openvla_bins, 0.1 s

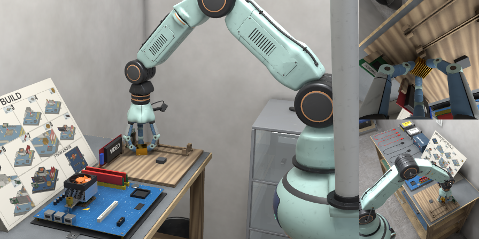R -124 86 1504, -1 94 34, 14 33 -93, 30, tips 0 -18 145, 23 12 146, -23 12 146. Base. Camera 605, 0 -95 -32

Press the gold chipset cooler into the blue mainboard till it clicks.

128 124 126 128 130 129 28 128 128 128 128 128 128 128 128 128 128 128 128
